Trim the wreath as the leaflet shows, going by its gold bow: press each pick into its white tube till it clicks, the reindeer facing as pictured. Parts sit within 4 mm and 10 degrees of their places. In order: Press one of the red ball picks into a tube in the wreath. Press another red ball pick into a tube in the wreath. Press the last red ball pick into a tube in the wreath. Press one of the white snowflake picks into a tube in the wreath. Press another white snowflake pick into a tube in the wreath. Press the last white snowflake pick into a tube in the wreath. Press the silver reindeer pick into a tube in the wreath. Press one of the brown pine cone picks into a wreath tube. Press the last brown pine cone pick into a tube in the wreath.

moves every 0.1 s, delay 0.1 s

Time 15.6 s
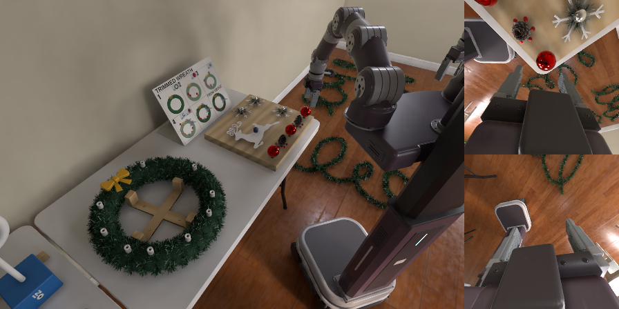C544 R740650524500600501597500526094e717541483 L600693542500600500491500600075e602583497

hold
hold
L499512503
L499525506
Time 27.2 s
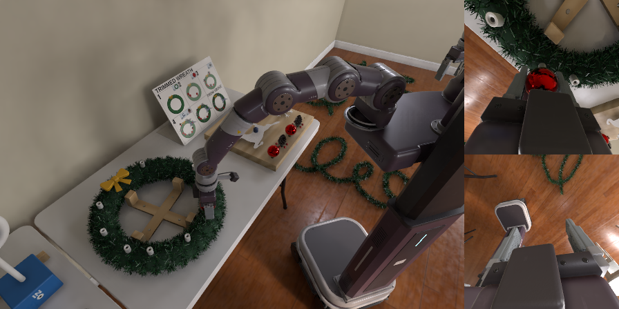C544 R739650524500600501597500526094e717541483 L482700387500600499491501600056e529593400

hold
L501498500
L501488500
L501477500
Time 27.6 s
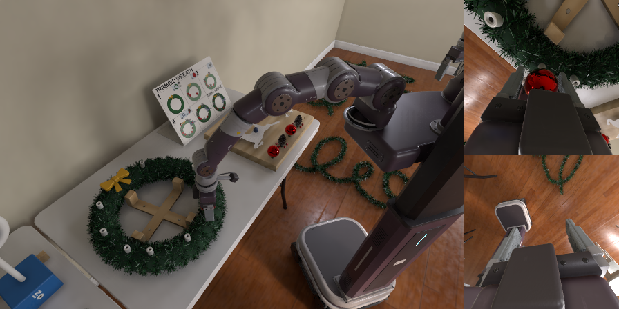C544 R739650524500600501597499526094e717541483 L482700387500600500491500600069e529594400

L502463502
L505454505500501500500
L512460515500503500500
L519473525501506499500
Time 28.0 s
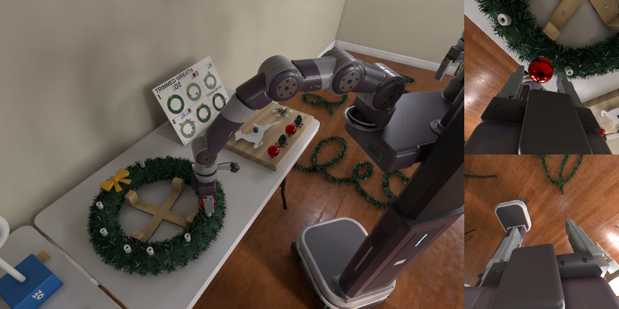C544 R739650524500600501597499526094e717541483 L483685388499600499492501600069e532577402

L527487536501509499500
L532496544500512499506
L534501547500514499500
Re500501500 L534503547501515499500e503483527
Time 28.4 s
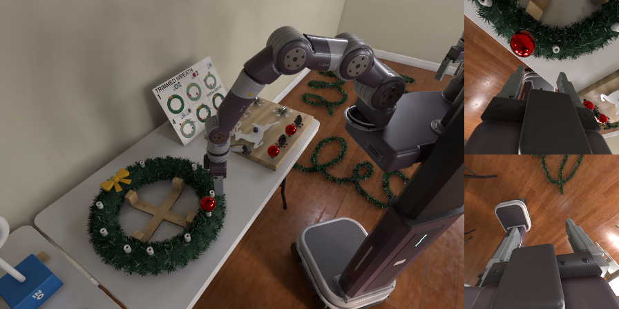C544 R739650524500600501597499526094e717541483 L494680403500600499506501600075e536566411

L535505547501517500500
L535507546501518500500
L535507546501519499500
L534507546500519499500
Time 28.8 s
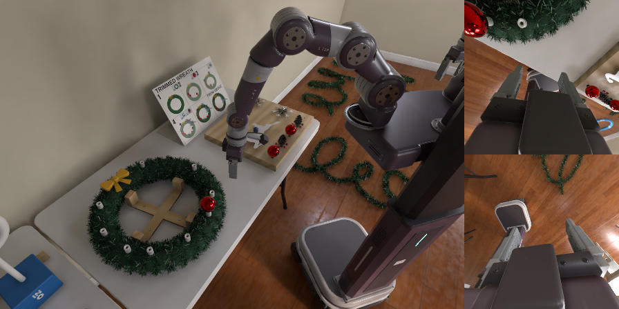C544 R739650524500600501597499526094e717542483 L507682420499600500527501596075e537562420

L534507545500520500500
L533507544501520500500
L532506543501520499500
L532506542501520499500
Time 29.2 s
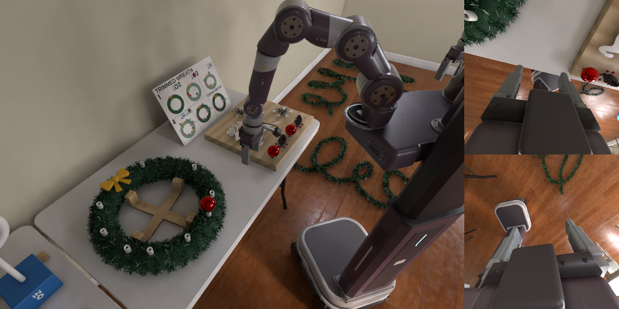C544 R739650524500600501597499526094e717541483 L523686441499600499555501583075e542562438

L532506542501520500500
L532507542501519500500
L533507544500519499500
L533507544500520499500
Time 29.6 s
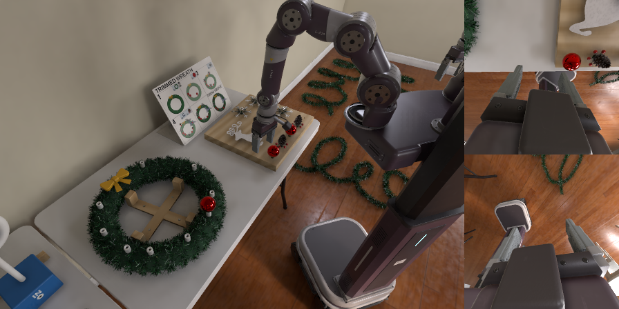C544 R739650524500600501597499526094e717541483 L536689458500600500576501565075e549563454

L534506545501520500500
L534507545501519500500
L535507545501519500500
L534507546500518500500
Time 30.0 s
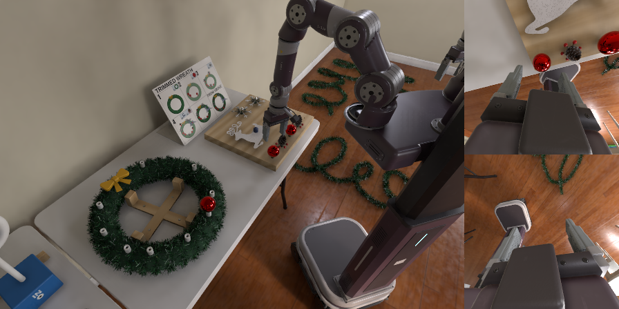C544 R739650524500600501597499526094e717541483 L550692477500600500591500541075e560566470

L534507546500516500500
L534507545501515500500
L533507543501513499500
L530506540501511499500
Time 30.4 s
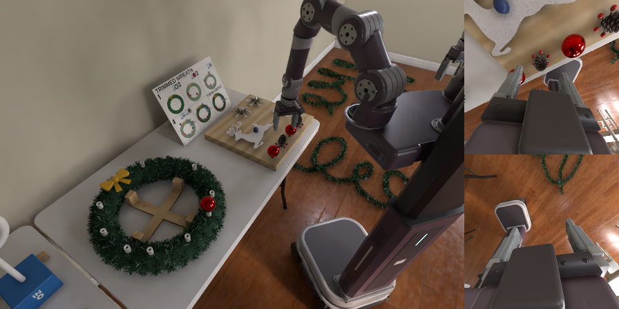C544 R740650524500600501597500526094e717541483 L563694494499600499598501522075e571569480

L523505531501508499500
L516503520
L508501510501502500500
hold
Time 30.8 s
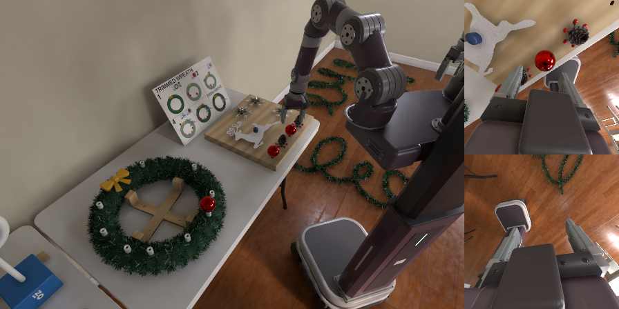C544 R740650524500600501597500526094e717541483 L573696507500600499599500510075e581573487

L500500500
hold
hold
hold
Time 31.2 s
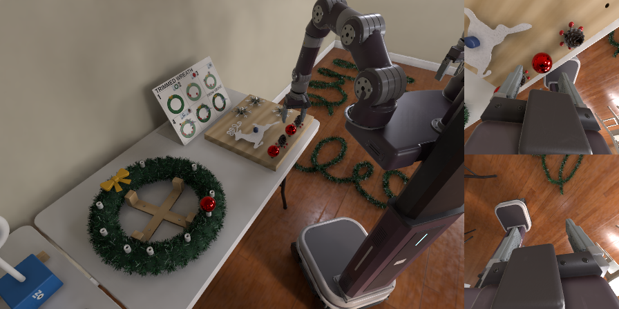C544 R740650524500600501597500526094e717541483 L574697508500600500600501509075e581573487

L500499498
L499499498
hold
hold
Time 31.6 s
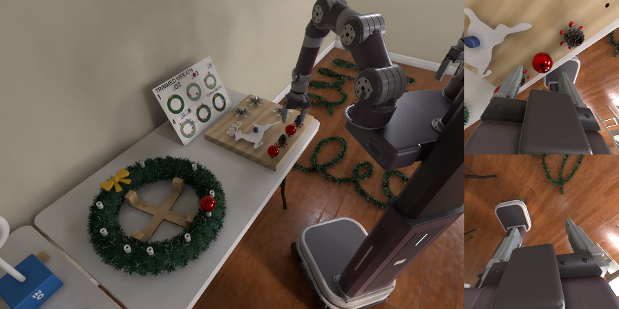C544 R740650524500600501597500526094e717541483 L573696508500600500600500509075e581573487

hold
L500515497
L501531496
L501541497
L500542499
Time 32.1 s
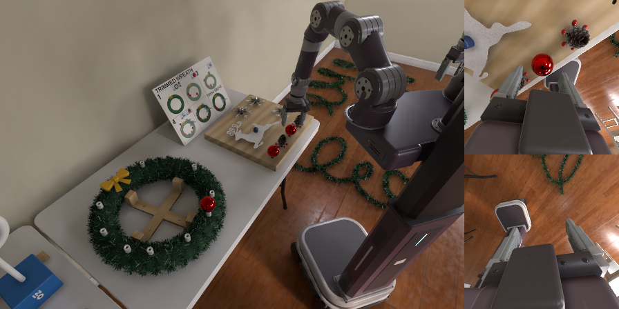C544 R740650524500600501597500526094e717541483 L574703507500600500600500509075e580579489

L500535499
L500522498
L500510498
hold
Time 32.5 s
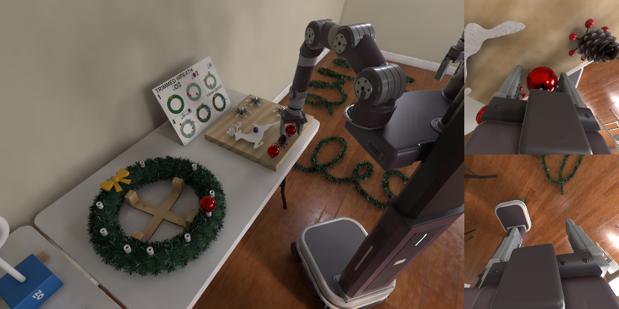C544 R739650524500600501597500526094e717541483 L574717507500600499600500510075e579592491

hold
L500499500500500500460
L500499500500500500460
L500499499500500500460
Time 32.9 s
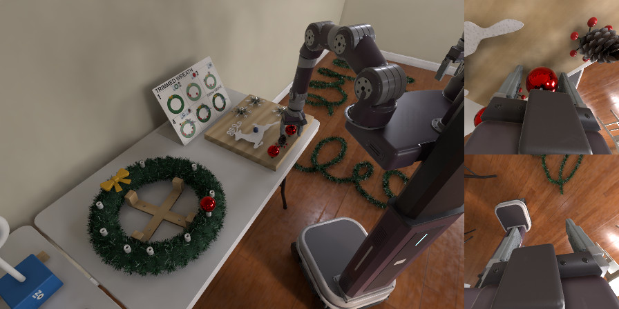C544 R740650524500600501597500526094e717541483 L574718507500600500600500510057e579593491

L500500499500500500490
L499498499501500500490
L499492499501500500490
L500485499
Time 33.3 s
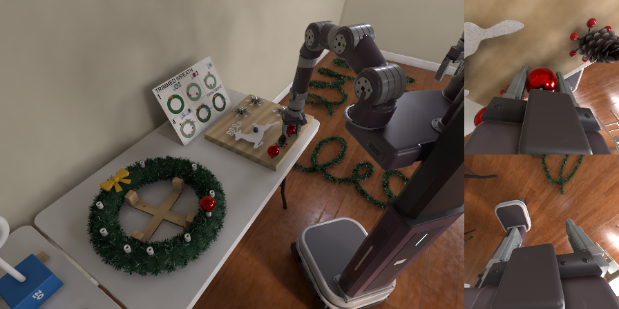C544 R740650524500600501597500526094e717541483 L574718507499600500600500509056e579593491

L500477499
L500471499
L500470499
L500475499
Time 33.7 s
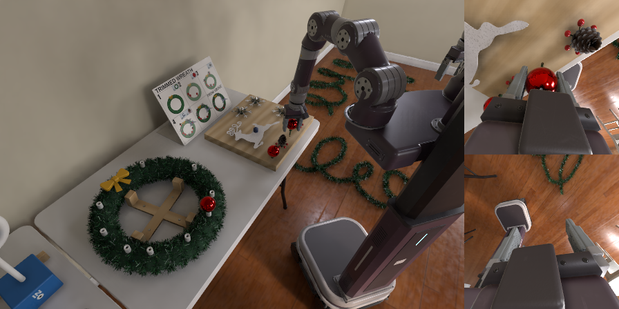C544 R740650524500600501597500526094e717541483 L574708507499600501600501509056e580584490

L500485499499500499500
hold
L499499500
hold
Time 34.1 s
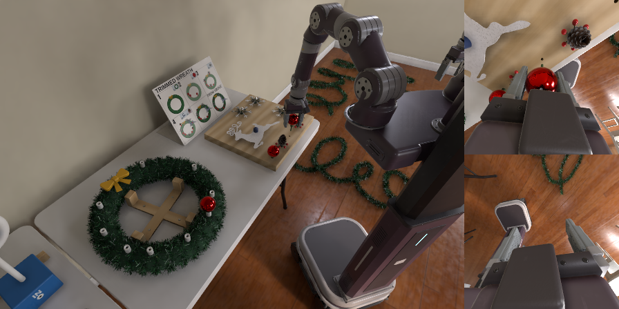C544 R740650524500600501597500526094e717541483 L574702507500600500600500509056e580578489

L499498499
L496492497
L490485494
L481477489
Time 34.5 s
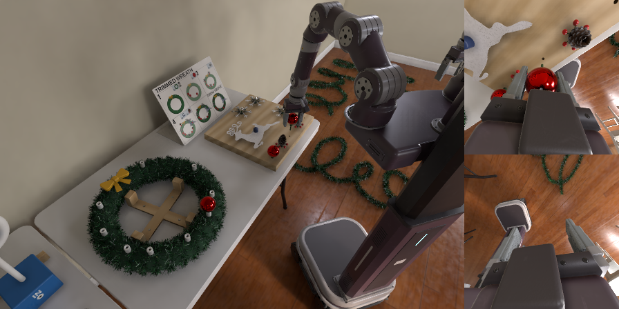C544 R740650524500600501597500526094e717541483 L572699506500600500600500509056e579575487

L472472484
L464472480
L460477477499501500500
L457484476
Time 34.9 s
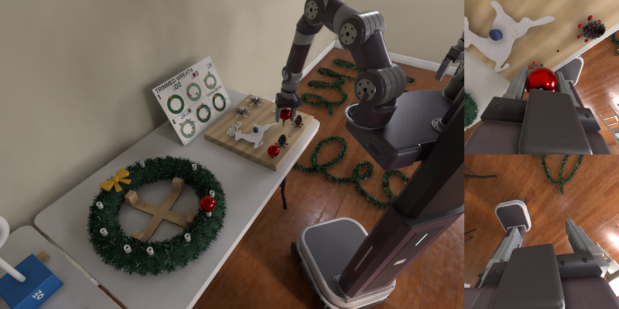C544 R740650524500600501597500526094e717541483 L560690500500600500600499509056e572568481

L455491475
L454495475500501501500
L454496474
L454496474500501501500
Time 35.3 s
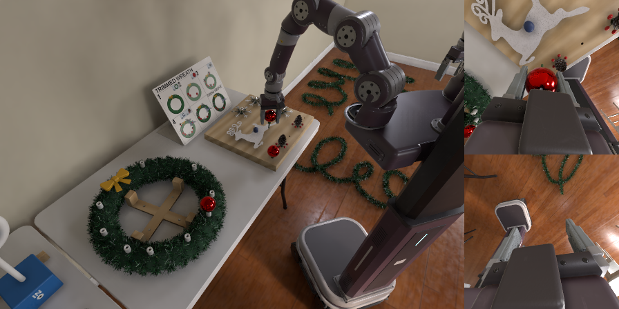C544 R739650524500600501597500526094e717541483 L541686491501600500600499508056e560565471

L455496474
L457497476499501501500
L462497479
L471498484
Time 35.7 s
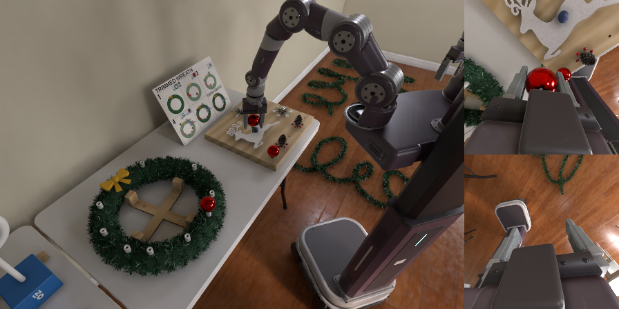C544 R739650524500600501597500526094e717541483 L523685481501600500600499507056e550566462

L481498489
L491499493
hold
hold
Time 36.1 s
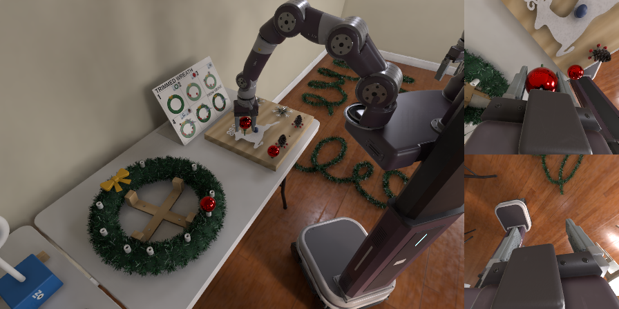C544 R739650524500600501597500526094e717541483 L516684477500600500600500507056e546567458

hold
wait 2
L501499500
hold
hold
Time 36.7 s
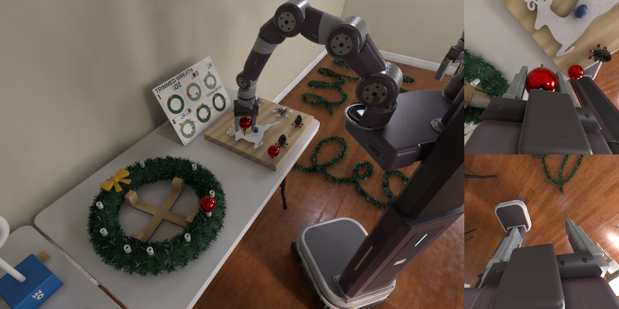C544 R739650524500600501597500526094e717541483 L516684477500600500600500506056e546567458

hold
B500503502
B500510510
B499521521
B498533532
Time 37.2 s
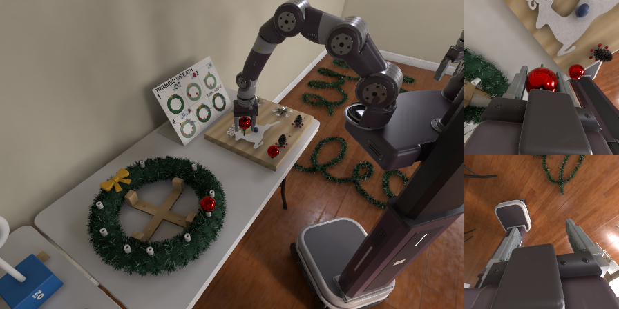C544 R738650525500600501596500527094e715541483 L515684476499600499600501508056e544567457

L496502497501500499500 B496544542
L496501497 B495553551
B495560559
B494564564
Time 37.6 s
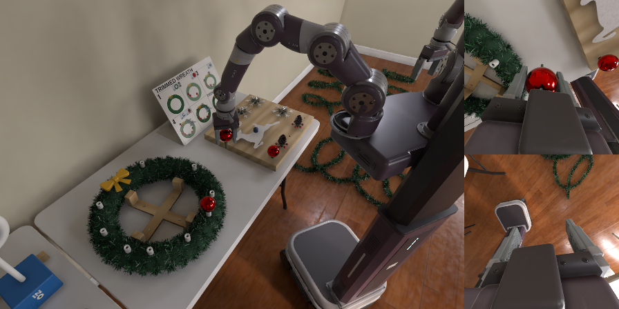C544 R708650527500600501592500538094e690541483 L492684453500600500598500519056e524568437

B493568567
B493569568
B493567566
B493565564
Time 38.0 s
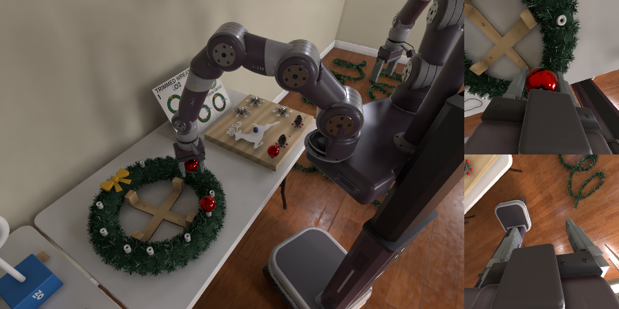C544 R660650525500600501584500555094e652541478 L463684411500600500593500537056e497567401

B494559559
B496552551
B497543542
B498532532
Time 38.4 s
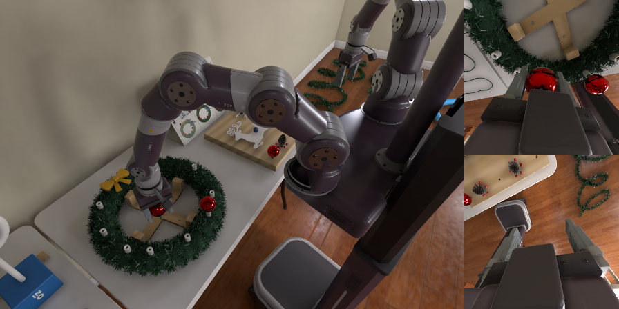C544 R618650514500600501573499569094e619541467 L443685368500600501585499553056e479567365

B499521522
B499510510
hold
hold
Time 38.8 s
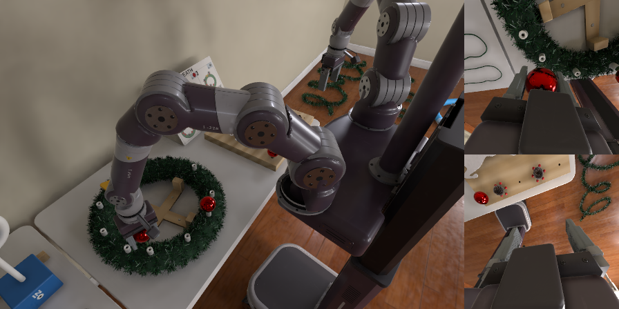C544 R603650508500600501568499573094e606542462 L438685350500600500581500558056e474567350

hold
hold
hold
hold
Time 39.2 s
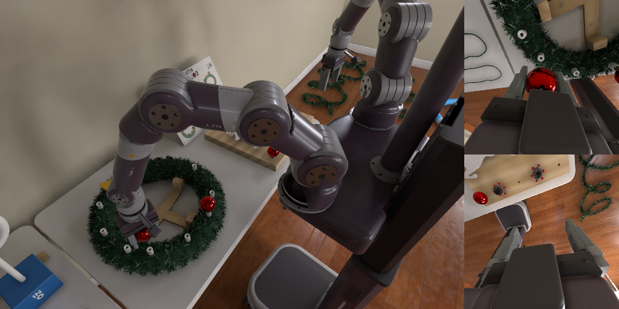C544 R603650509500600501568500573094e606542462 L439684351500600500581500558056e474567350

hold
hold
L500507501
L499516501
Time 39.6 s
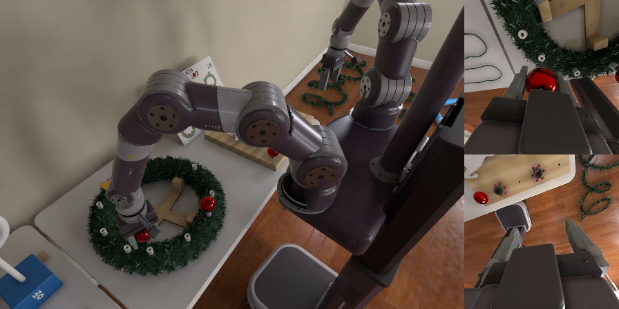C544 R603650509500600501568500573094e606541462 L438684351500600500581500558056e473568350

L499519500
L499515500
L500511501
L500508501
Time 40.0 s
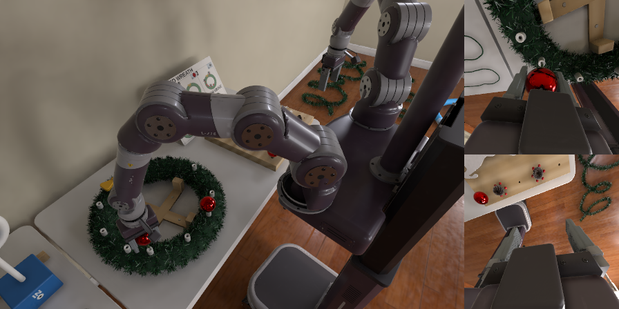C544 R603650509500600501568500573094e606541462 L438691351500600500581500558056e472573351

L500504499
L501502497
L502502497
L504502498
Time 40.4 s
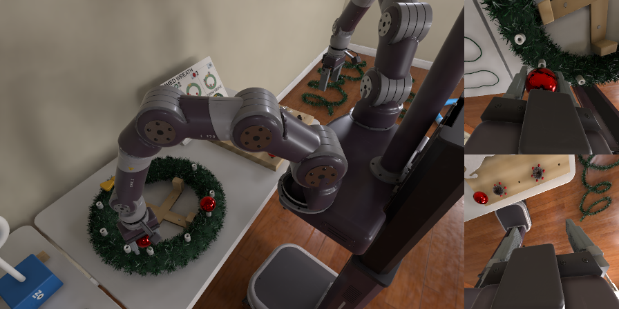C544 R603650509500600501568500573094e606541462 L437693351500600500581500558056e471575350

L504500500
L503499502
L500499503
L498500502
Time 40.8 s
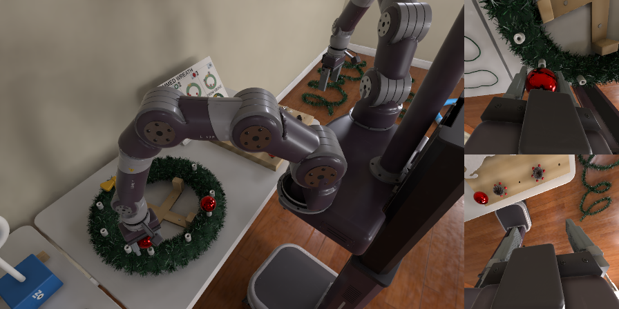C544 R603650509500600501568500573094e606541462 L438694351500600500581500558056e471576351

L499501500
L501502498
hold
L501500498
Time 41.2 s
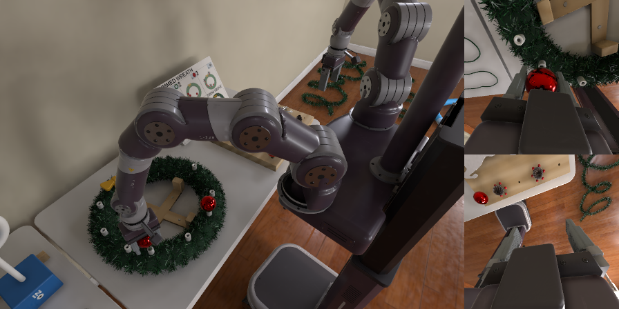C544 R603650509500600501568500573094e606541462 L438695352500600500581500558056e471576351

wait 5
L501499499
hold
hold
L501506499
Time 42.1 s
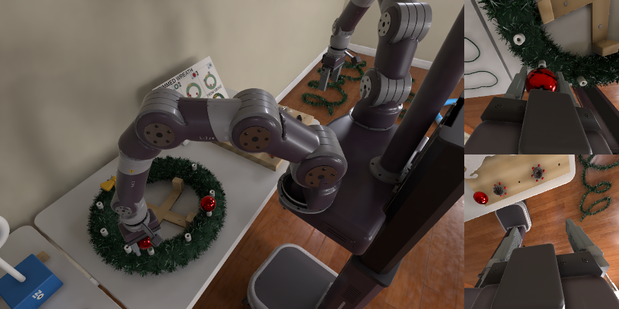C544 R603650509500600501568500573094e606541462 L438695351500600500581500558056e471576350

L501512499
L501513499
L501510499
L500507500
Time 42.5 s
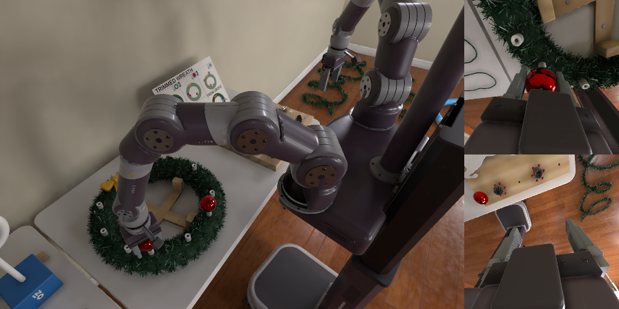C544 R603650509500600501568500573094e606541462 L438700351500600500581500558056e469581350

L501506500
hold
L501505499
L501501499
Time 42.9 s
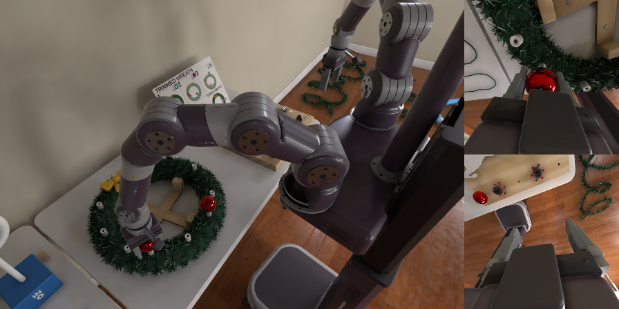C544 R604650509500600501568500573094e606542462 L438700351499600500581501558056e469581350

L501498499
L501495499
L501493500
L501493500
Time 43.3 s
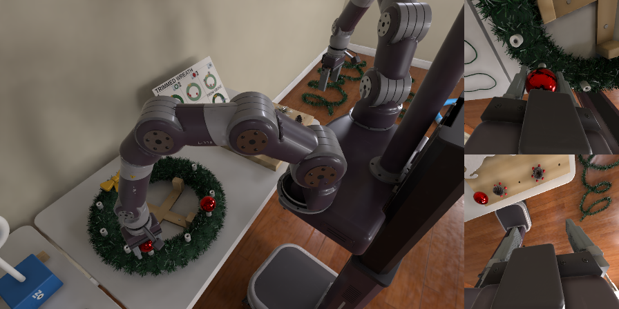C544 R603650509500600501568500573094e606542462 L438700351499600500581501558056e470580351

hold
hold
L501499499
hold
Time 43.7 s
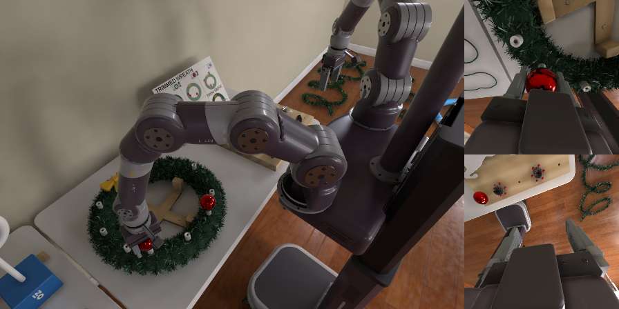C544 R603650509500600501568500573094e606541462 L438698351500600499581501558056e470579351

L501503499
L501506499500500500515
L501505500500500500513
hold
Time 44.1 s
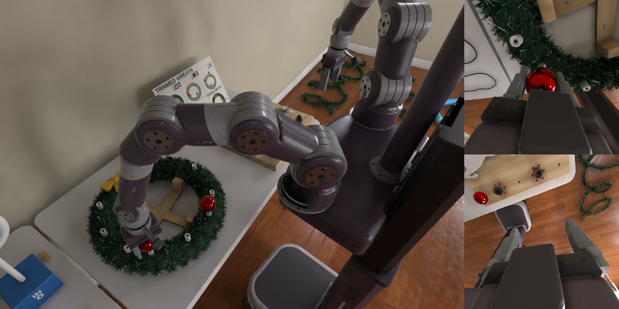C544 R603650509500600501568500573094e606541462 L438700351500600500581501558068e469580350

hold
L501498499
L501489499
L501478500
